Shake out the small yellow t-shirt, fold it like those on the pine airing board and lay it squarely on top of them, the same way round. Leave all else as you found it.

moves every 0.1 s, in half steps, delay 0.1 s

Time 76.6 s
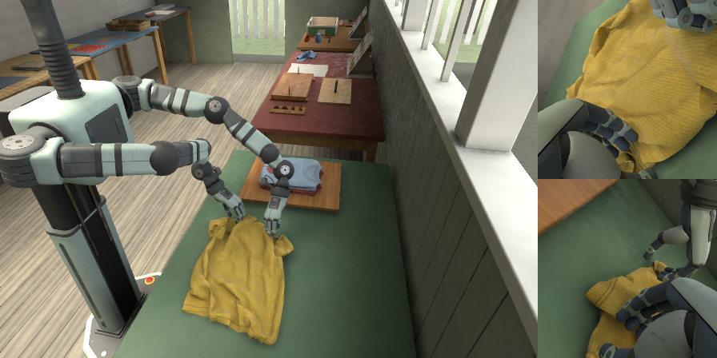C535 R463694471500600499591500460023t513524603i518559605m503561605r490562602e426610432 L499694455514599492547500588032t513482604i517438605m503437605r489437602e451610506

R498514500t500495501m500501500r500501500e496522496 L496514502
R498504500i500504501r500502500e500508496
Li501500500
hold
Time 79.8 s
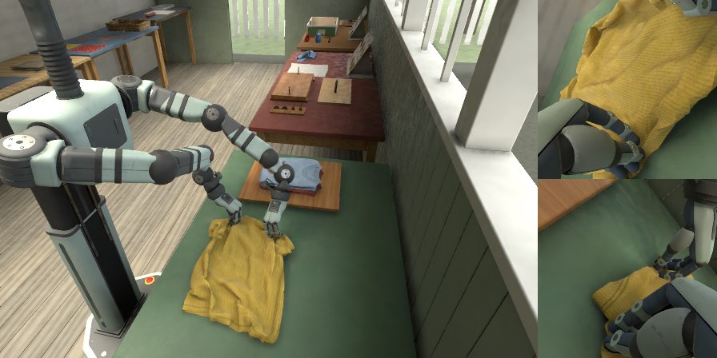C535 R463699471500600499591500460000t513532605i518543606m505543606r489538603e425616432 L499697456514599491548501587000t514453602i517446604m503465604r489459602e450615504

Lt505477483m501506496
Lt506481487i499518494
Lt505486490i498513495m500503499
hold
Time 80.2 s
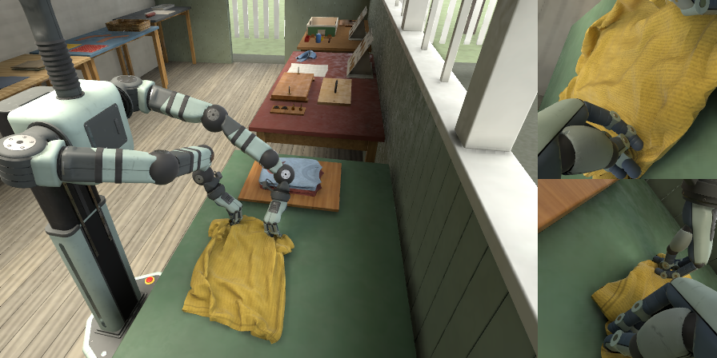C535 R463699471500600499591500460000t513532605i518543606m505543606r489538603e425616432 L499698456514599492548501587000t512442596i519452603m504469601r489459602e449615504

hold
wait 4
R496500498 L496496498502496502500t505487490i499511496m500502498
R496494498 L496490498502492504500t503503501i499501500m499490503r499490502
R498486498 L498484498503488506500t501532509i500484503m498469506r499478502
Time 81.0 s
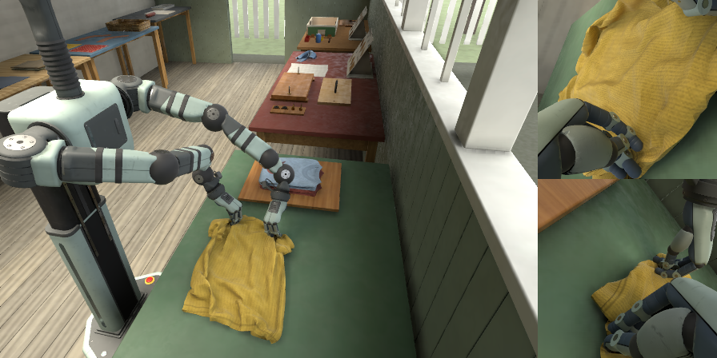C535 R462698471500600499592500460000t513533605i518543606m505543606r489538603e425615431 L499697456513599493547500588000t512443596i518452603m504469601r489459602e450614504

R498480498 L496478498505486508500t499551509i499476503m499456506r498467500
R496476498t505539476 L494476497505486508500t499549509i499476502m498462505r500475499
R496476498 L496476496503486508500t500537503i499483500m501478500r502486498
R498480498 L496480496503488506500t501517498m501492498r502494498
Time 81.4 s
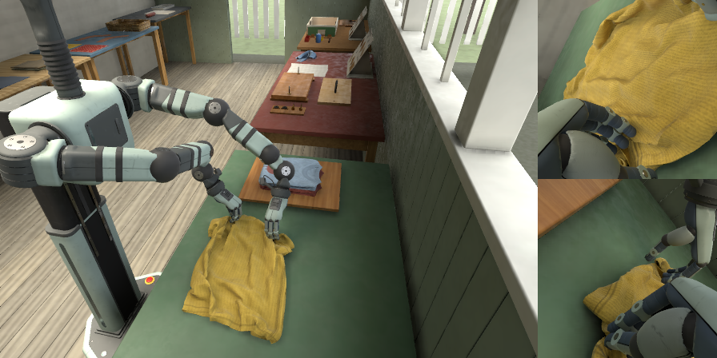C535 R462694471500600499592500460000t513534605i518543606m505542606r489538603e426613431 L499693455508600497538500593043t512485606i518429606m502430607r488428603e451610506

R498486498 L496486498503492506500t501508499r501497499
R498492498 L496492498
L496496498500498500500
Lm500499500
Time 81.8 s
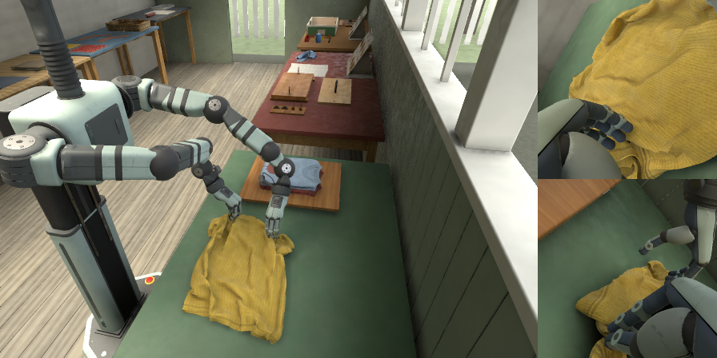C535 R463692471500600499591500460000t513534605i518543606m505542606r489538603e426612431 L499691455504600498533500594059t513497605i518424605m504425605r489424602e451608506

L496498500
hold
hold
L496498498
hold
hold
L496498498
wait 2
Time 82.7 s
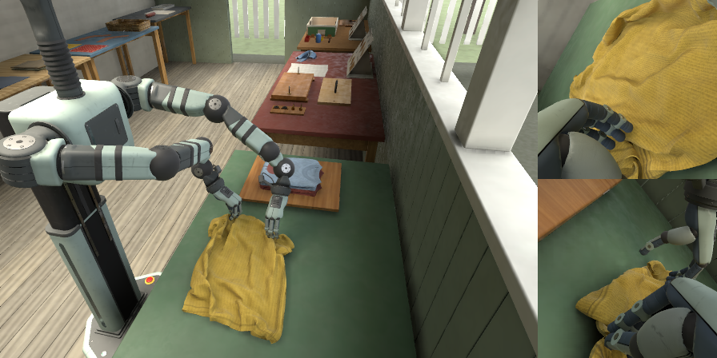C535 R463692471500600499591500460000t513534605i518543606m505542606r489538603e426612431 L499691455505600498532500595060t513497605i518424605m504424605r489424602e451608507

L496500498500498502500t500498500i500504500m500503500r500504500
R498500498 L496504496500496502500t500494500i500507500m500507500r500507500
R498502498 L495506494498494502500t500491500i500510500m500510500r500510500
R496502498502498500500 L493506495498494502500t500490500i500505500m500505500r500505500
R496502498 L496506496498494504500t500497500i500505500m500505500r500505500
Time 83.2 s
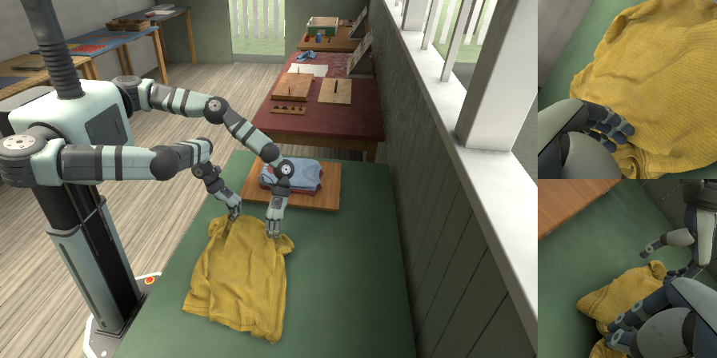C535 R463692471500600499591500460000t513534605i518543606m505542606r489538603e426612431 L498692454503600498530501595049t513492605i518431605m504430605r489430602e451609506

R498502498500498500500 L496506496498494504500t500497500i500504500m500504500r500503500
R498504498 L496504496498494502500i500502500m500501500r500504500
R498502500500498500500 L496504496498494502500t501485498i500508499m500504499r500505500
R498502500 L496510496t500498500i500501500m500501500r500501500
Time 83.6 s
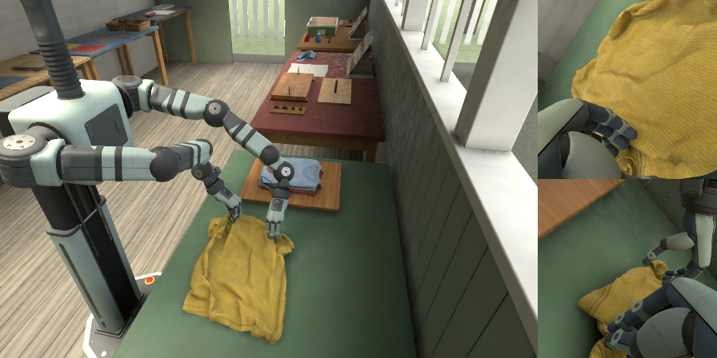C535 R462693471500600500592500461000t513534605i518543606m505542606r489538603e426612430 L498694454501600496526503597039t513487605i518436605m504435605r489435602e451611506

R498502498500498500500 L496516496t500492498i500505499m500504499r500502500
L494518497t499505500i500497500m500499500r500498500
R498500498 L496514498m500499500
R498500498 Lt500505501i500496501
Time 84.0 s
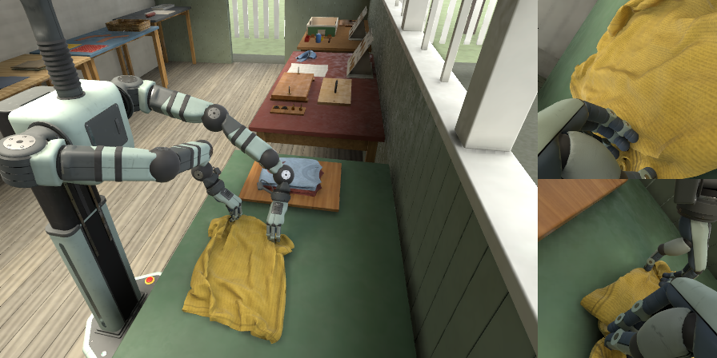C535 R463694471499600500593500462000t513534605i518543606m505542606r489538603e426612430 L498697453500600496524504597028t513480604i518440605m504438605r489438602e449615504

L494506501i500495501
hold
Li500494501
hold
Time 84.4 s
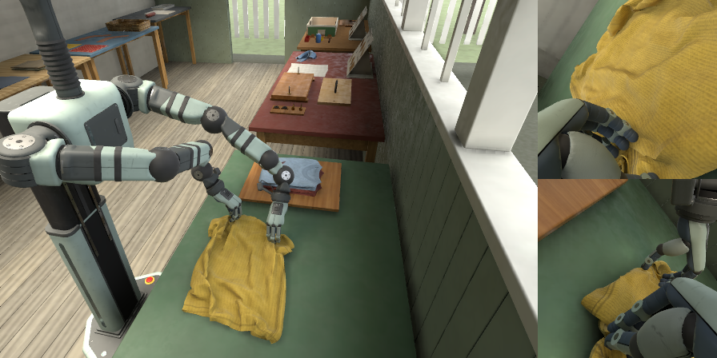C535 R462694471500600500593500462000t513534605i518543606m505542606r489538603e426612430 L498697453500600495524505597034t513485605i518439605m504436605r489436602e449616503

hold
Lt500496500i500500501m500503500r500504500
Lt500494500i500503501m500505500r500505500
Lr500505500
Lt500495500i500504500m500505500r500505500
Lt500495500i500505500m500504500r500505500
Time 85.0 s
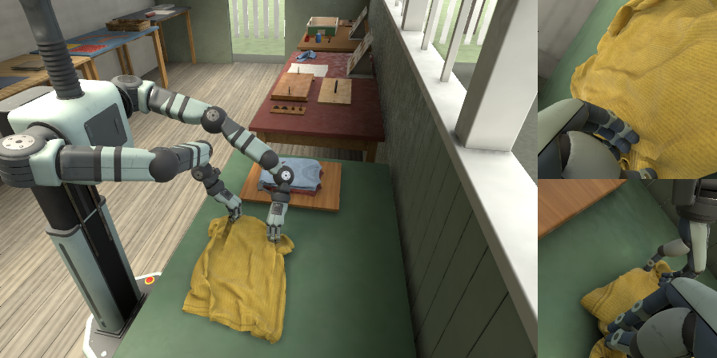C535 R462694471500600500593500462000t513534605i518543606m505542606r489538603e426612430 L498697453500600495524505597026t513480605i518441605m504441605r489441602e449616503

Lm500504500r500505500
Lt500495500m500505500r500505500
Lt500496500i500499500r500505500
Lt500495500m500505500r500505500
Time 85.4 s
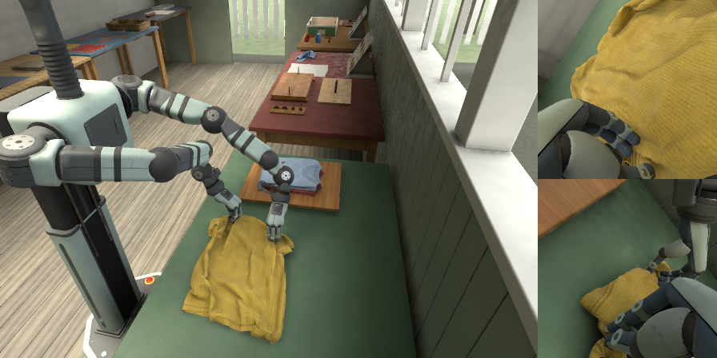C535 R462694471500600500593500462000t513534605i518543606m505542606r489538603e426612430 L498697452500600495524505597018t513475605i518443605m504446605r489447602e449616503

Lt500495500m500505500r500505500
Lt500495500m500505500r500505500
Lt500495500m500505500r500505500
Lt500494500m500505500r500506500
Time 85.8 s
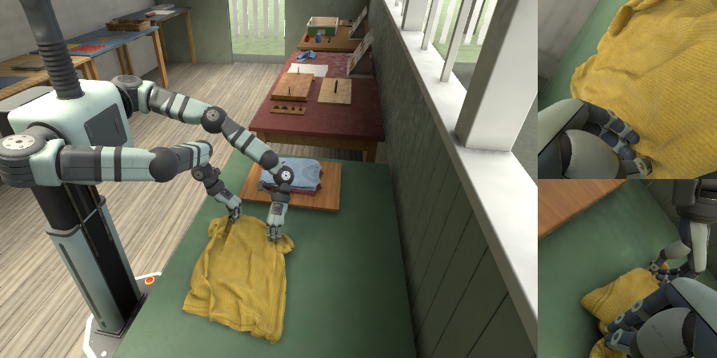C535 R462694471500600500593500462000t513534605i518543606m505542606r489538603e426612430 L498697453500600495524505597011t513470605i518441605m504452605r489452602e449616503

Lt500494500m500505500r500506500
Lt500494500m500505500r500506500
Lt500493499m500505500r500505500
Lm500505500
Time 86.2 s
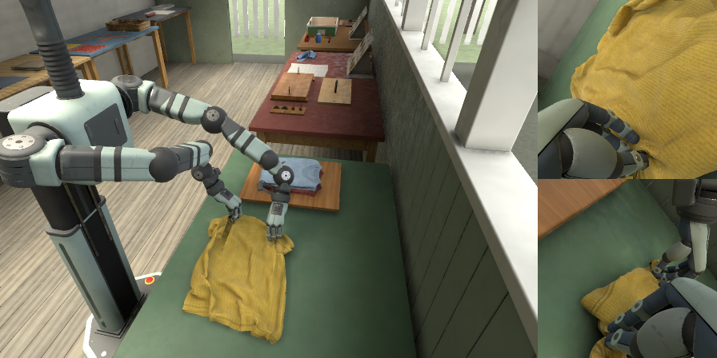C535 R462694471500600500593500462000t513534605i518543606m505542606r489538603e426612430 L498697453500600495524505597002t513464605i518441605m504457606r489459603e449616503

Lt500495498i500502500m500501499r500495499
Lt501488496i500507499m500504498r500495499
Lt502482493i500511498m500506497r500497500
Lt501482493i500511498m500507497
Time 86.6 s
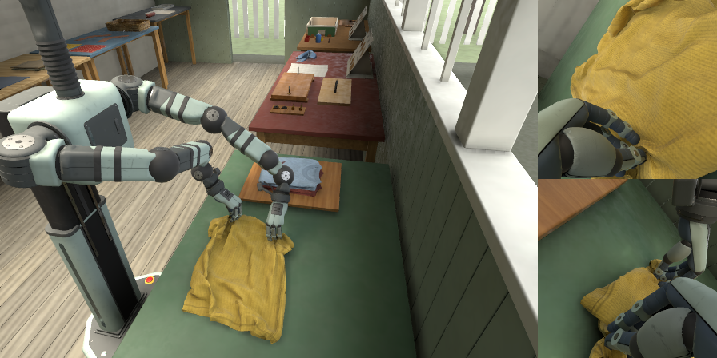C535 R462694471500600500593500462000t513534605i518543606m505542606r489538603e426612430 L498697453500600495524505597000t514458604i518443605m503459606r489457602e449616503

Lt501487494
hold
Li499511497m501502499
hold
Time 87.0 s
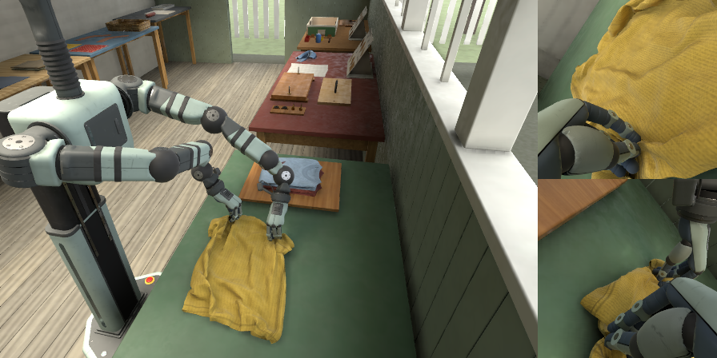C535 R462694471500600500593500462000t513534605i518543606m505542606r489538603e426612430 L498697453500600495524505597000t513452602i518443605m503463604r489457602e449616503

hold
L494504505t501494497i499510498m500499500r500499500
L494502505t500508502i499504499m499489502r500492500
Lt500521503i499498500m499480503r500485501
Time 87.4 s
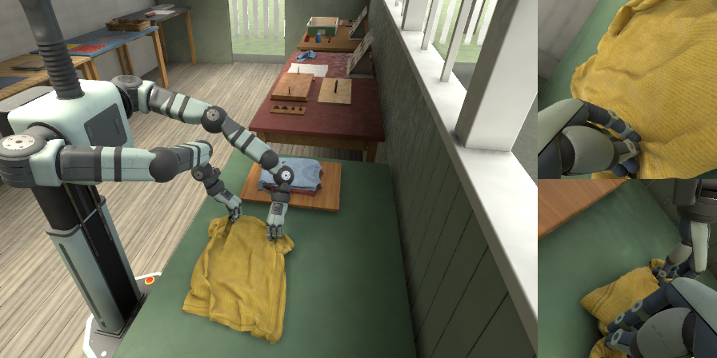C535 R462694471500600500593500462000t513534605i518543606m505542606r489538603e426612430 L498697453500600495524505597000t513453602i518443605m504463603r489457602e449616503

L496502502t500529503i499495500m499478503r500482500
Lt499526502m500485501r500488500
Lt499516500i500495500m501491499r500493499
Li500495500
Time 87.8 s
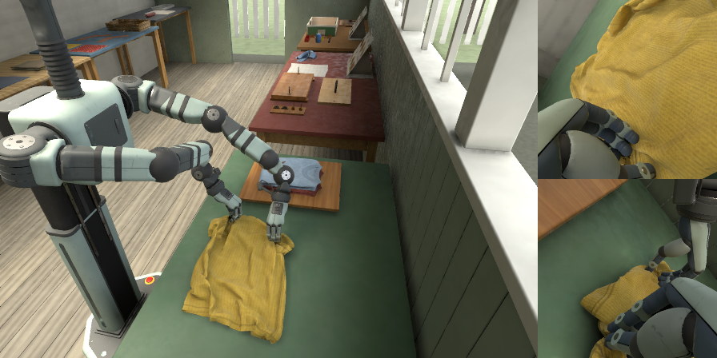C535 R462694471500600500593500462000t513534605i518543606m505542606r489538603e426612430 L498697453500600495524504597024t513479605i517441605m503442606r489440603e449615504

Lm500497500
R498498498500498498500 L494500501t500501500i500496501
R498500498500496498500 L494496501500498500500i500496501
R498500498500494498500 L496490500500494500500
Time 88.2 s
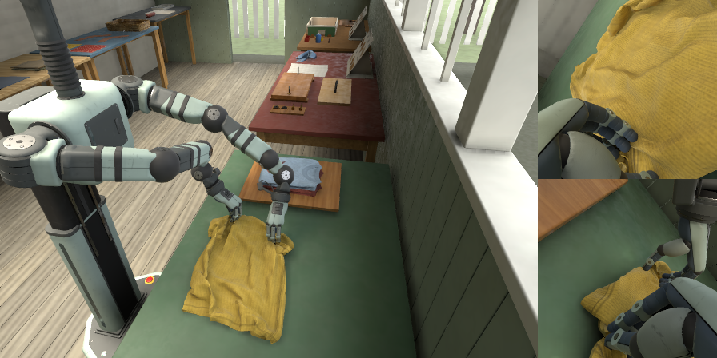C535 R463694471500600500593500463000t513534605i518543606m505542606r489538603e426612430 L498697453500600496524504597032t513483604i517438605m503439605r489438602e449615504

R496500498500492498500 L498482502498492500500i501498501
R496500496500490498500 L500476504496492500500
R496500496500488496500 L500482504494490501500i500502500
R496500498500486496500 L502492504492488501500
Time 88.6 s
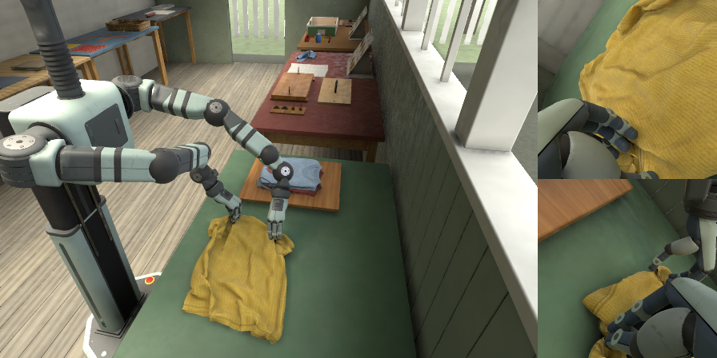C535 R463694471502600499595498469000t513534605i518543606m505542606r489538603e427612428 L499694454500600493518507598034t513483605i518435606m503439605r489438602e451612508

R496500498500486496500 L505498506492488501500i500503499
R498502498498486496500 L503502506494490501500
R498502498498488496500 L500512504496494500500i500501500
R496500498500488496500 L496520500
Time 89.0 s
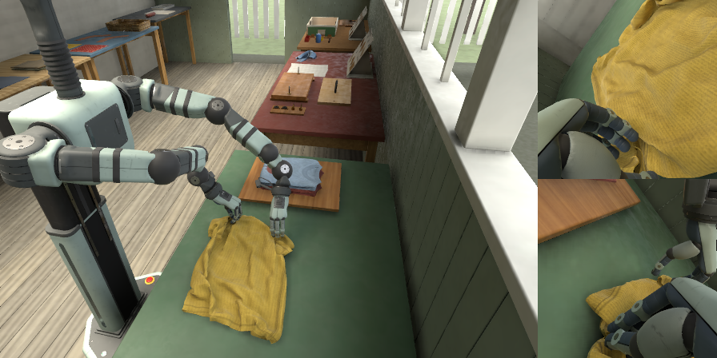C535 R462695471505600499598495480000t513534605i518543606m505542606r489538603e427611425 L500694455500599488510512599032t513483605i518439605m503439605r489438602e451612513

R496500496500490498500 L496522498
R498500496500492498500 L496520498
L496512498
hold
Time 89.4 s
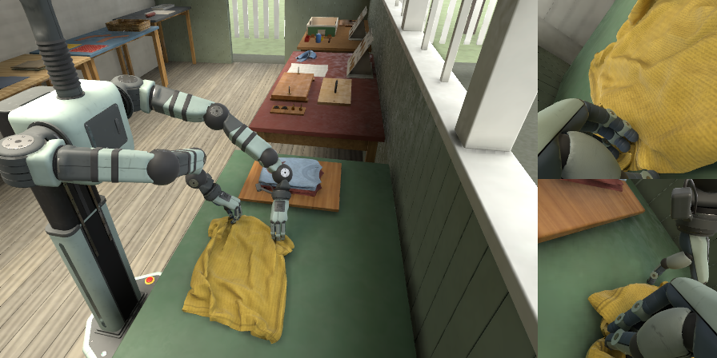C535 R462695471507600499599493486000t513534605i518543606m505542605r489538603e428610423 L500698455500599488510512599032t514483604i518438606m503439605r489438602e450616511

Lt499500500
hold
Lt498500500
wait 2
L494506499
L494504499t499498501i500504500m500504500r500503500
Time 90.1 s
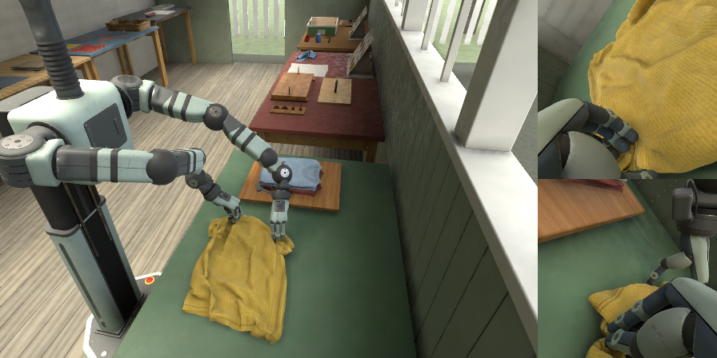C535 R462695471507600499599493486000t513534605i518543606m505542605r489538603e428610423 L500698455500599488510512599032t513483604i518438606m503439605r489438602e450616510

Lt499496500i500506500m500505500r500505500
Li500506500m500506500
Lt499494500i500506500m500506500r500505500
Li500506500m500506500r500505500
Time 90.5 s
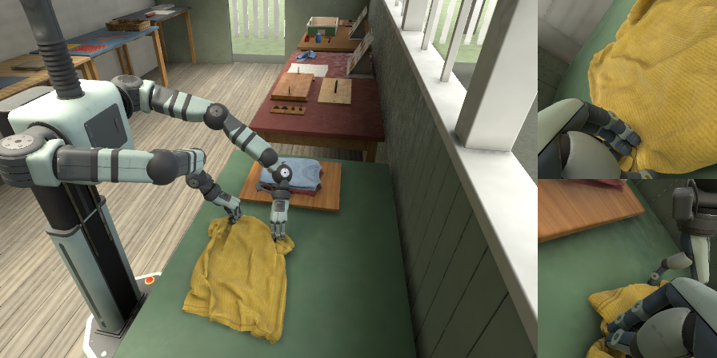C535 R462695471507600499599493486000t513534605i518543606m505542605r489538603e428610423 L500698455500599488510512599025t513482605i518444606m503444606r489442602e450616510

Li500506500m500506500r500505500
Lt500494500i500506500m500506500r500505500
Lt500494500i500506500m500506500r500505500
Lt500494500i500507500m500506500r500505500
